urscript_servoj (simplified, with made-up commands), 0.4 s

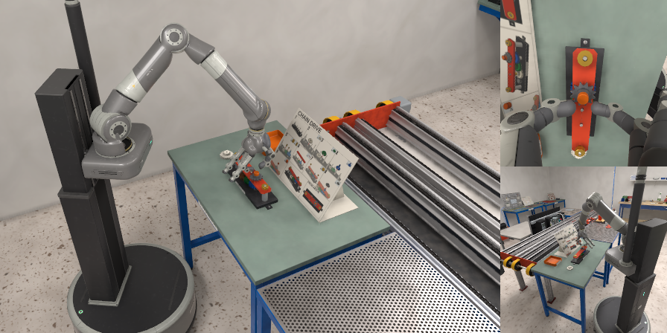R joints -44 44 -42 104 24 55 115, 589 109 125, 0 0 -100, -84 -54 0, 23, tips 0 -24 158, 30 125 157, 0 22 160, -30 125 157. Torso joints 799. Base. Camera 704 -1501 1352, -7 80 -60, 100 9 0
servoj([-0.7660, 0.7626, -0.7334, 1.8195, 0.4151, 0.9684, 2.0114])
rq_move(216)
set_thumb([0.000, -0.024, 0.158])
set_index([0.030, 0.125, 0.157])
set_middle([0.000, 0.022, 0.160])
set_ring([-0.030, 0.125, 0.157])
set_torso([0.799])
set_base([0.000, 0.000, 0.0000])

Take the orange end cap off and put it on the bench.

servoj([-0.7532, 0.7830, -0.7175, 1.8226, 0.4432, 0.9410, 2.0034])
rq_move(217)
set_base([0.000, 0.000, -0.0002])
